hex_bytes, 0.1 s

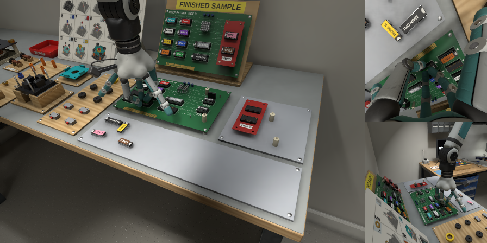R -144 375 560, 1 100 2, 47 -2 88, 10, tips 0 -14 147, 113 -37 129, 8 9 145, -8 9 145, -113 -36 129. Camera 406, -5 64 77, 100 7 0

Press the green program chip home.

7FE8037D0800800800D648007D67FF8008008008198298027E7828802800800800
